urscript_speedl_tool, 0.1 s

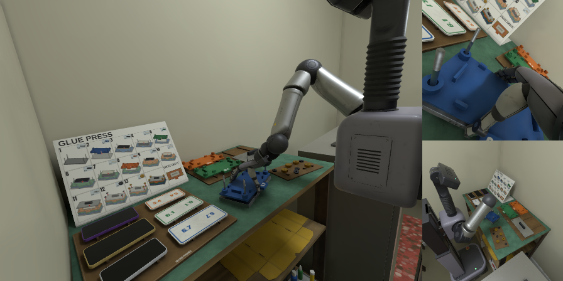R 88 341 639, -19 97 -12, -74 -6 66, 81, tips 12 -20 98, 18 95 101, 4 96 101, -10 99 97. Base. Camera 366, -2 24 97, 100 10 0

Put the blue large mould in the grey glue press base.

speedl(in_tool([0.000, 0.000, 0.000, 0.00, 0.00, 0.00]), a=5)
rq_move(0)
set_thumb([0.000, 0.000, 0.000])
set_index([-0.001, 0.010, 0.000])
set_middle([0.000, 0.000, 0.000])
set_ring([-0.008, -0.011, 0.003])
set_base([0.000, 0.000, 0.00])
